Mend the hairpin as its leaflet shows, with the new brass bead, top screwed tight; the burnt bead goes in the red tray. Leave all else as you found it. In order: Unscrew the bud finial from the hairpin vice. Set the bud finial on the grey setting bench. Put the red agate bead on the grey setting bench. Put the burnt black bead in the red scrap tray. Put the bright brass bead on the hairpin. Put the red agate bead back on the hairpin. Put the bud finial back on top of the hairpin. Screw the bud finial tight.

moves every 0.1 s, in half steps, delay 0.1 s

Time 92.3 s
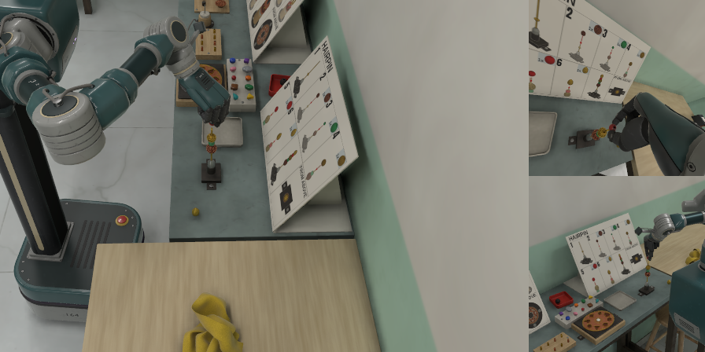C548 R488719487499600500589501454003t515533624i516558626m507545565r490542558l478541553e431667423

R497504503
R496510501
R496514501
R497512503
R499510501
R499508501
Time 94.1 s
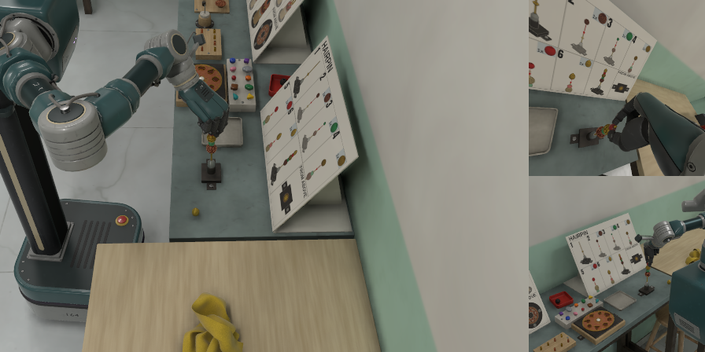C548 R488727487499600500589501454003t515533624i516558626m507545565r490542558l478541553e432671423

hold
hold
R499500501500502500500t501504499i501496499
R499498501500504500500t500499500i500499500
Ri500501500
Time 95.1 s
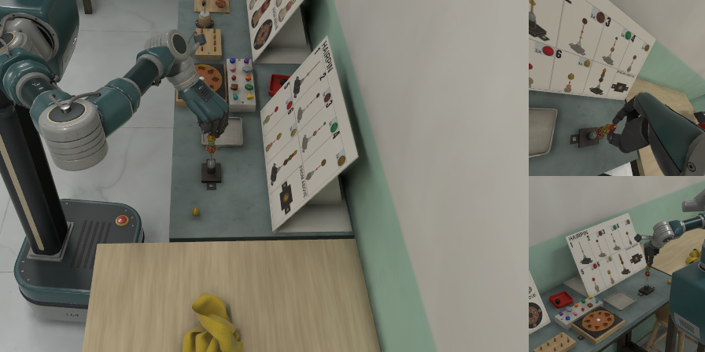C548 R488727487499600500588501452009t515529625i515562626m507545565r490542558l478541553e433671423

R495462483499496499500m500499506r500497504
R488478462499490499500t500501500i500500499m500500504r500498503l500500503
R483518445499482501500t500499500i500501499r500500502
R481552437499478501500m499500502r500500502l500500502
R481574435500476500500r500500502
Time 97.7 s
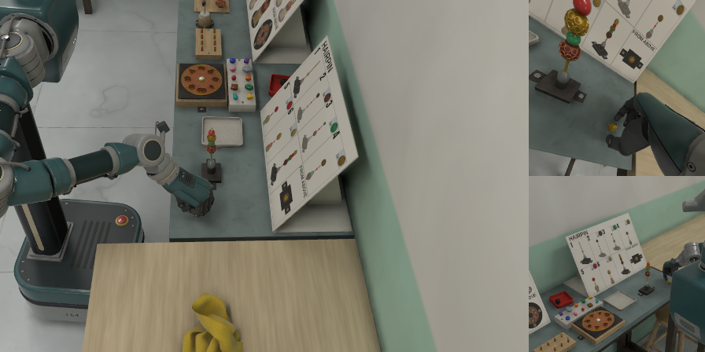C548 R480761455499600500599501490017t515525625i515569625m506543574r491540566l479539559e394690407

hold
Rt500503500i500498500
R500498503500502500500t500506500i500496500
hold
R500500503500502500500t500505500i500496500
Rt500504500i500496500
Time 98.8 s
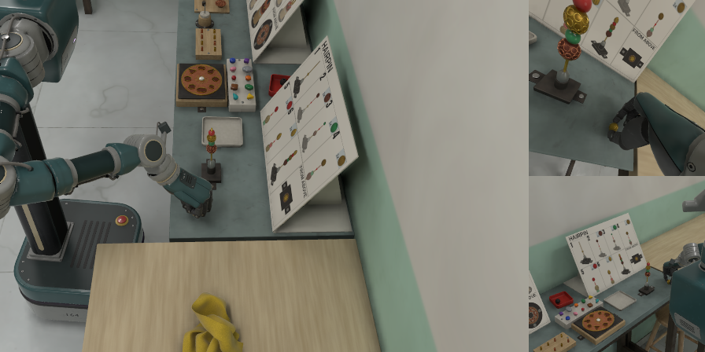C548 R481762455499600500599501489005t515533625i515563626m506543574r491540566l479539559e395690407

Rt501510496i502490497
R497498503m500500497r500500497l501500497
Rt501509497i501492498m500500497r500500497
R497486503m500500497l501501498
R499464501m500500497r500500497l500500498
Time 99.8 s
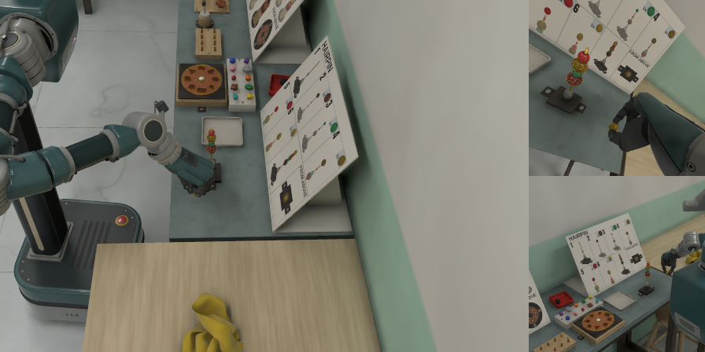C548 R482746460499600499600501500003t515534624i515562625m506544565r490540558l479540553e394688407

R513402565500460500500e535474508
R514402567500460500500m500501499r499501499l500501499e539466509
R513404568501460501500
R514416572501462501500
R515434579500464500500m500501499r500502499l500501499
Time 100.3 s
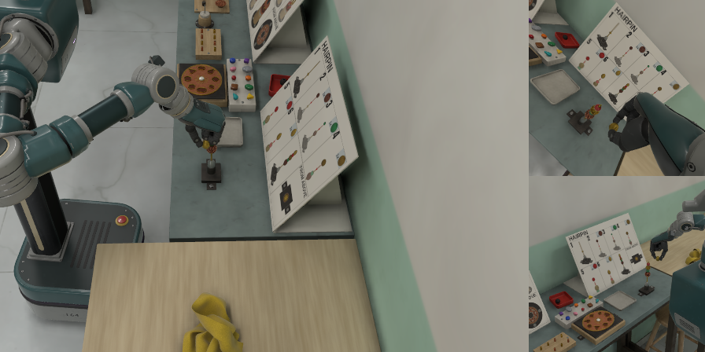C548 R486722476499600499594501533004t515534624i515562625m506545563r490541557l478541552e404679409

R513464568500472500500
R508496543501484499500
R500516517503494500500
R497518506
R499510504
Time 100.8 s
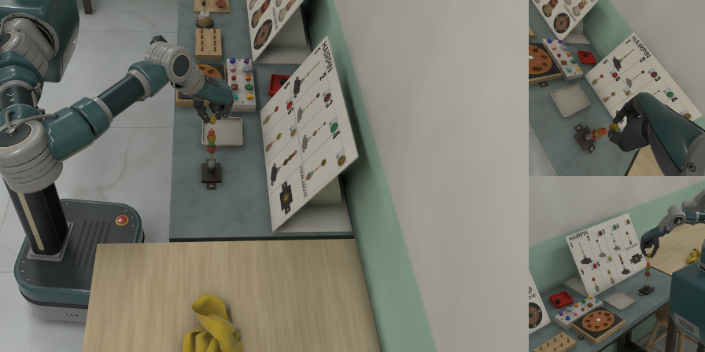C548 R488717488499600500587501549004t515534624i515562625m506545562r490543556l478542551e414675413

hold
R499502504
hold
hold
hold
R497506503
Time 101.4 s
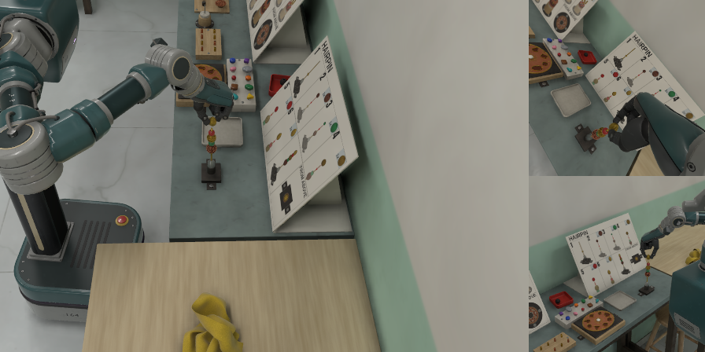C548 R488718488499600500587501549004t515534624i515562625m506545562r490543556l478542551e414675413

R496512501
R496514501
R497512500
R499512501
R497512503499498499500
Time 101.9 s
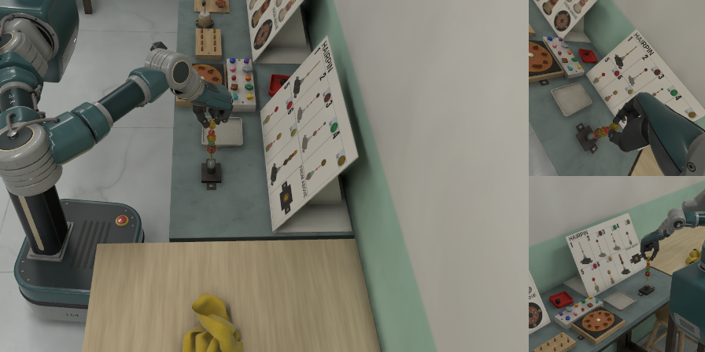C548 R488721488499600500587501549004t515534624i515562625m506545562r490543556l478542551e414676413

hold
hold
R499502501
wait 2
R499502501500538500500t500514496i502487496m500499501e507490504
R499502501500574500500t501517494i503484494
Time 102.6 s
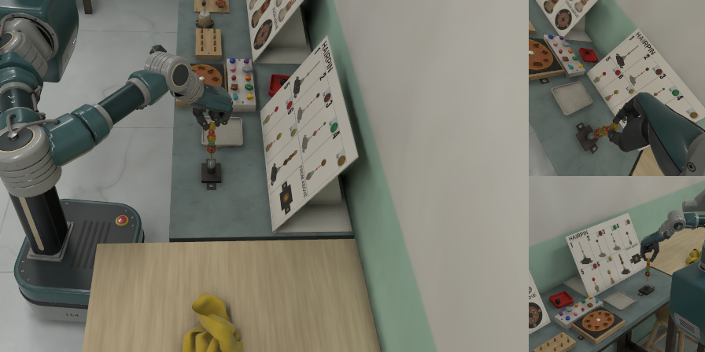C548 R488722488500600499587501550004t516534624i515562625m506545562r490543556l478542551e414677413

R500502503500598500500i503483494e548484524
R500502503500608500500
R500502503500616500500m500501499
R500502503497618500500e595452572
R499502501497620500500
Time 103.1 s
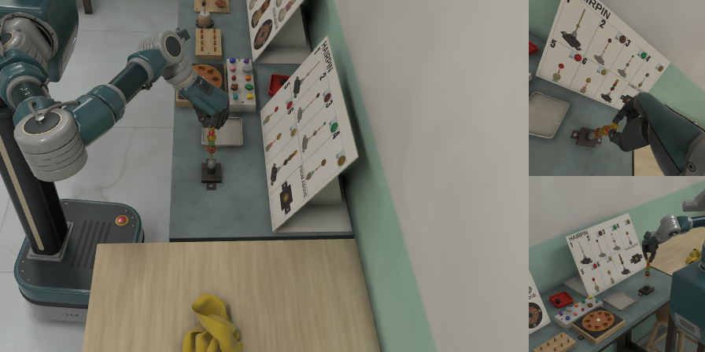C548 R488722488499600501596501473003t515535624i516561625m506545563r490543556l478542551e427671420

R499502501497622500500e580440589
R499504501499622501500e563420597
R497502500497622503500e543400605
R496502499496622501500e536430593
R496502499497622500500
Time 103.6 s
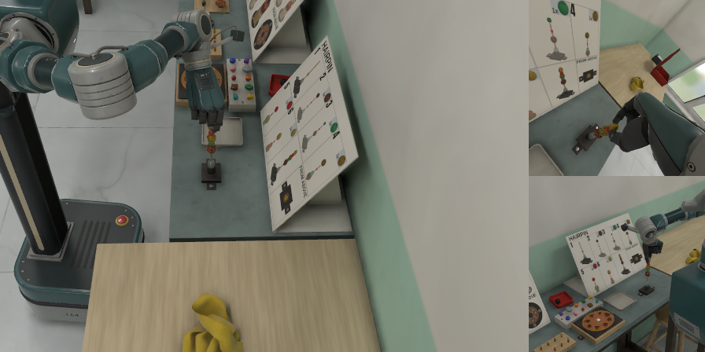C548 R488722488499600501527501404004t514534624i516561625m506545562r490543556l478542551e445654442

R496502499497622500500e533506543
R496504499499622501500
R494504500499622501500t503518494i502485495
R494504500500622500500e509520497
R494504500500622500500
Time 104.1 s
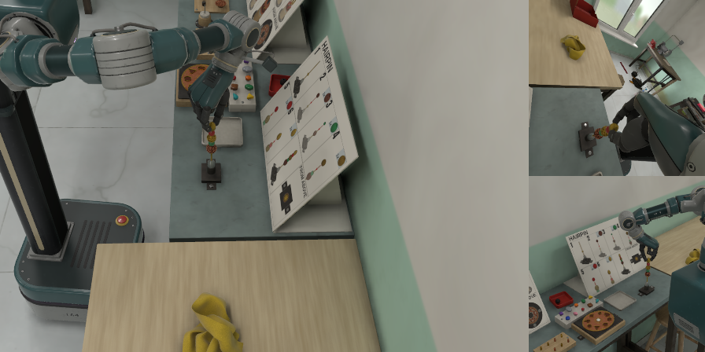C548 R488722488500600500431499428004t514534624i516560624m506545562r490543556l478542551e451653452

R493502501499622501500
R493504501499622501500
R493504501500622500500
R494504503500622500500
R494504503500622500500e446528421
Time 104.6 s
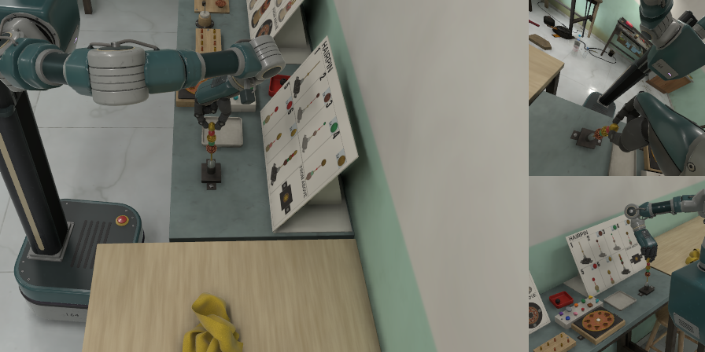C548 R488722487500600499403500523004t514533624i516560624m506545562r490543556l478542551e448656444

R494502503500622500500t505518494i502486495e435540413
R496502501500622500500
R496502501500622500500e417528425
R497502503499620499500
R497502503500618497500
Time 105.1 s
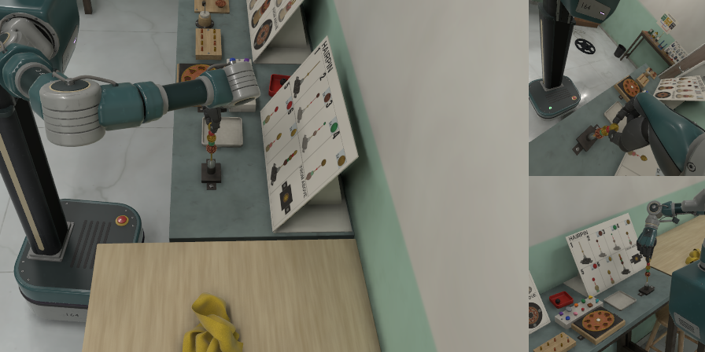C548 R488722487499600499470501595004t514534624i516560625m506545562r490543556l478542551e431662425

R497502503500610497500
R497502503501598499500t503514496i502488496
R499500504501562499500t501504499i501496499
R501500504501518499500t500499500i500501500e493512493
R501500504500462500500t500499500e523548492
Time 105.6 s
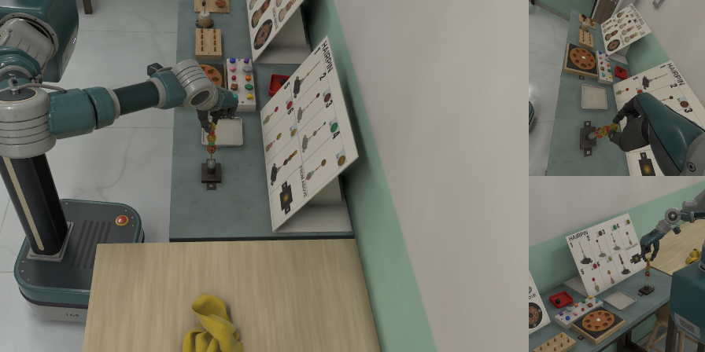C548 R488722488499600499551501586004t514534624i516561625m506545562r490543556l478542551e415659417

R500502500499422501500t500499500i499502500e545564498
R500502500501398501500t500498500i500502500
R499500501501386501500t500497500i500503500
R496498504501380501500t500498500
R496498504501380501500t500499500m500500501
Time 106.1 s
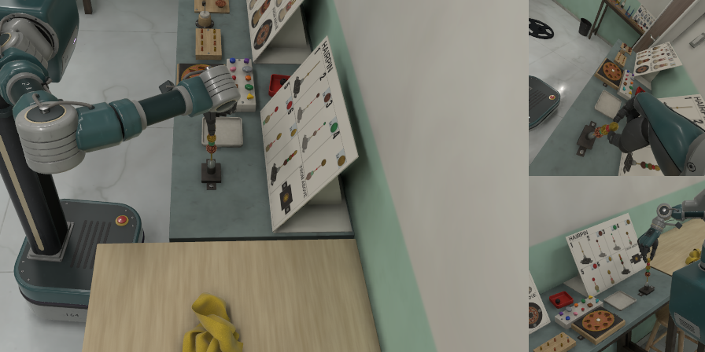C548 R489723487499600499492501600010t515530624i515565625m506545562r490543556l478542551e427669420

R497498503501380501500t500498500m500499505r500497503l500499501e584494569
R499498501500380500500m500498507r500498506l501498505
R497498503499380501500m500500505r500499505l501497505
R497498503499380501500m500500502r500500503l501498505e560490570
R499498501499380501500m500500502r500500502l500499504e542458573
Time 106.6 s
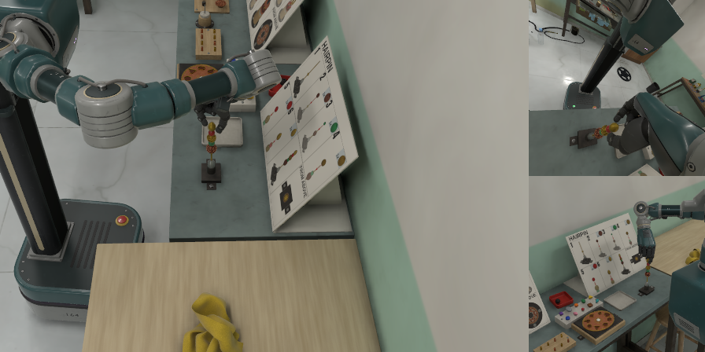C548 R488723488500600500410500544012t514528624i515566625m506544568r490540561l479540555e446668436

R499496501497380500500t501499500m500500502r500500502l500500503e528438570
R499496501497380500500m500500502r500500502e514430564
R499496501499378499500m500500502r500500502e503440547
R500498500500380500500m500500502r500500502e492446532
R499498501500380500500m500500502r500500502
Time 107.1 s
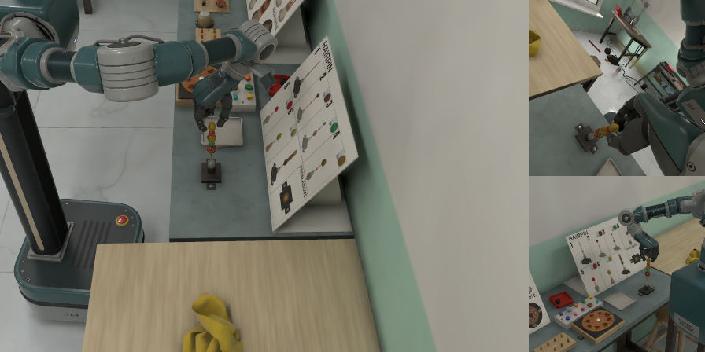C548 R488723488499600500416499445013t515527624i515566625m507544571r490540564l478539559e452655451

R500498503500380500500m500500502e479472493
R500498503500380500500
R500496503500380500500m500500502
R499498504500382500500e456496443
R497498503501382499500
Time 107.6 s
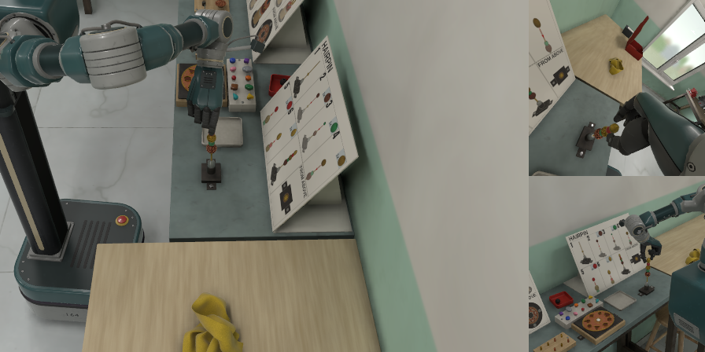C548 R489723487499600500505500400013t515527624i515566625m507544574r490540566l478539559e446649448

R497498503500382500500
R497498503500380500500
R497498503500380500500
R497498503501384499500
R497498503501390499500
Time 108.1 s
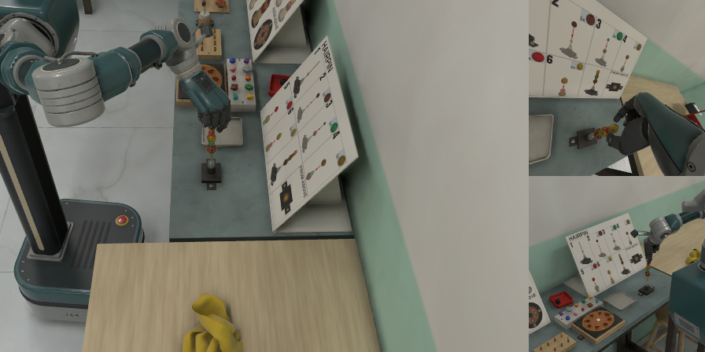C548 R488722488498600499588501453013t515527624i515566625m507544575r490540566l478539559e430655428

R497500503503396500500t500505500i500497500
R499500501503402500500e439548456
R500500500503410500500i500497500
R500498500503440500500t500504500i500497500
R501498501503474500500t500499500i500497500
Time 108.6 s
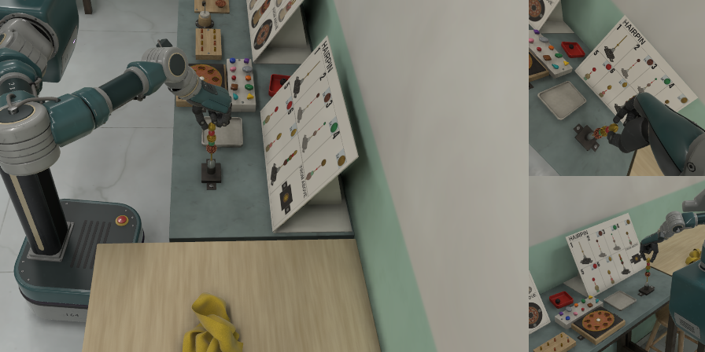C548 R488722488499600498592501539008t515531624i515564625m507544575r490540566l478539559e414667415

R500498503i500496500
hold
Ri500496500
Rt500505499i501497499m500500499
Rt501512497i502491497m500500497r500500498l501500499
R496502501t501518495i503485494r500500497l501500497
Rt501518494i502483493m500500497r500500497
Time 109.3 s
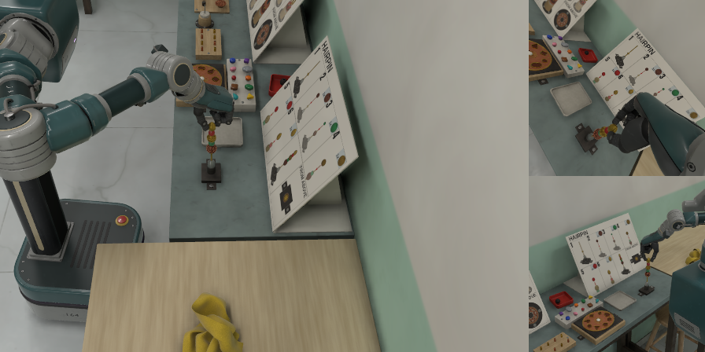C548 R489722488499600500587501549005t516531624i516559625m507544573r490540565l479539559e413668414

Rt501518494i502482493m500500497r500500497l501500497
Rm500500497r500500497
Ri503483493m500500497r500500497l500500498
Rm500500497r500500497l500500498
R496500501499516501500
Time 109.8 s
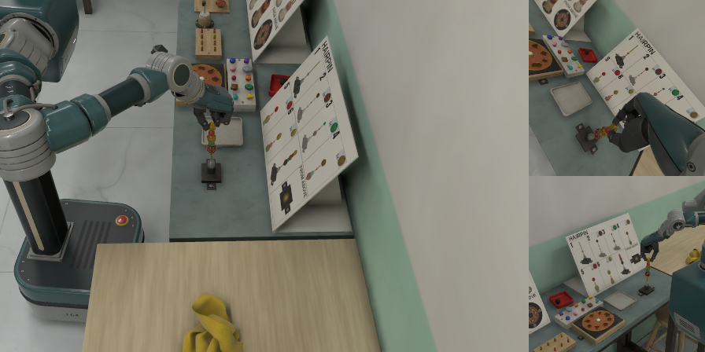C548 R488722488499600500587501549004t515532624i516559625m507544569r490540561l479539555e413668414

R496502501499546501500m500500497r500501497l500501498e513502504
R497500503499574499500
R499500501499594499500m500500497
R499500501499606499500i503483494m500501498r499501499l500501499
R500502503500614500500
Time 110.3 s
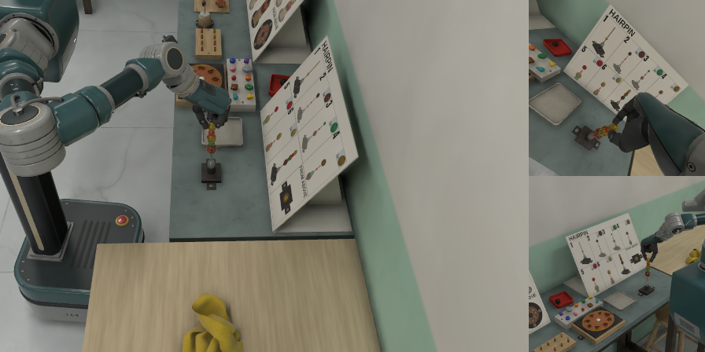C548 R488722488499600500600501508004t515533624i516560625m507544565r490541557l479540552e418666417

R500502503499618499500
R499502501497620500500t503517494i503482493m500500499r500502499l500501499
R499502501497622500500e585470588
R499502501499620501500e568460590
R497502503499620501500e552456589
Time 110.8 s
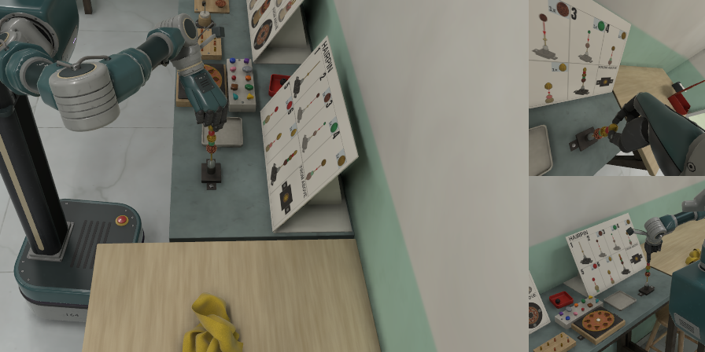C548 R488722487500600500559500420004t515533624i516559625m507545563r490543556l478542551e439656435

R497502503499620501500e541468577
R499502501500622500500e531476567
R499502501500622500500
R499502501500622500500e522506529
R499504501500620500500
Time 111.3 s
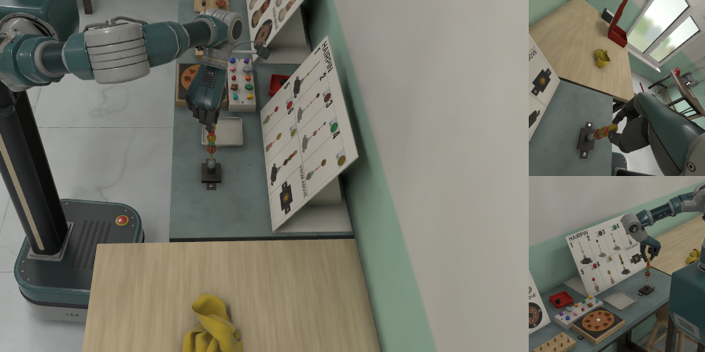C548 R488722487500600499461499408004t515533624i516559625m507545562r490543556l478542550e449649452

R497502500500620500500
R496502501500620500500
R497504500501622499500
R499502501501622499500
R499502501500622497500t505518495i503483494
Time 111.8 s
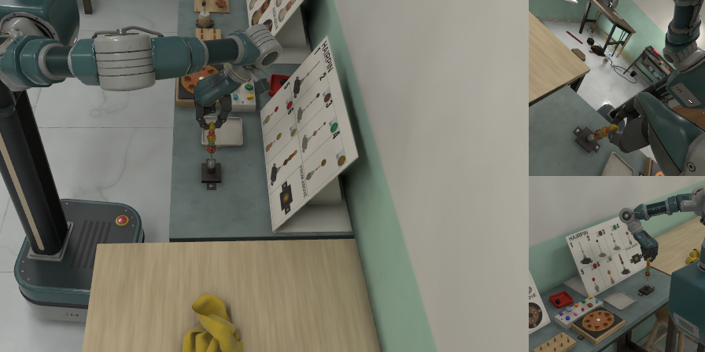C548 R488722487499600499401499486004t514532624i516559625m507545562r490543556l478542550e450653450

R499502501500622497500e456532423
R499502501500622497500e441546407
R497504500503622497500
R497502500501622499500e420528416
R499502501500622497500
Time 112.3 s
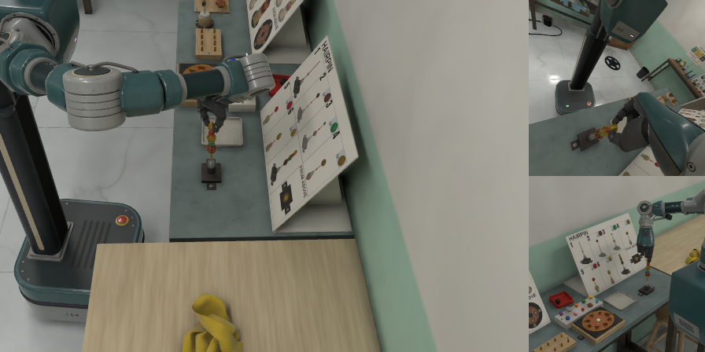C548 R488722488499600498437501578004t514533624i516559625m507545562r490543556l478542550e439660432

R499502501500622497500e411528430
R499502501501616496500
R499502499501610496500
R499502501501592496500t504511497i501488496
R497502503501554499500t500502499i500496499
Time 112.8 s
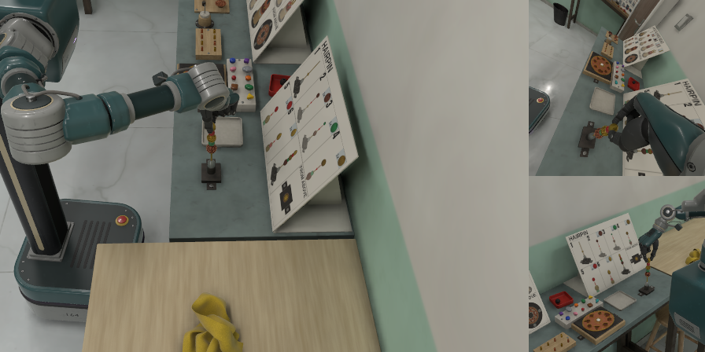C548 R488722488498600499532502595004t514534624i516560626m507545562r490543556l478542550e419662418

R499502501501506499500t499499500i501500500e496518493
R500504500500452500500t500498500i501501500e527548496
R499502499500412500500t500498500
R500500500501390499500t501497500i500501499
R500498503503382500500t500495500i499503499m500499503r500499502l500499501
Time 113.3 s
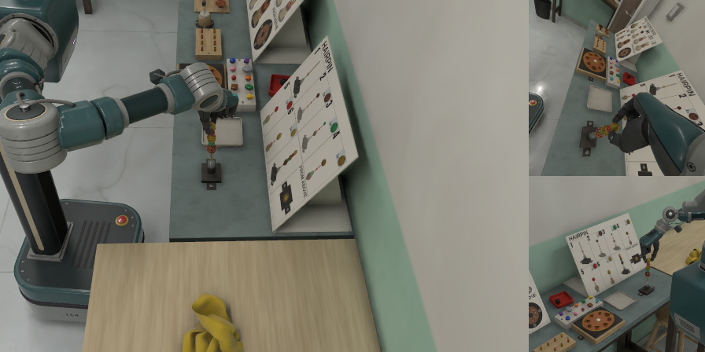C548 R488723487498600499525502597008t514531624i516564626m507545562r490543556l478542550e420667417

R497498503501380501500t501496500i499504499m500499507r500496504l501498505
R497498503501380501500m499499508r500499505l500499504
R497498503501380501500i500501500m499500506r500499503l501498504e582492571
R499500501501380501500m500500502r500501504l501499504
R499498501500380500500m500500502l501499504
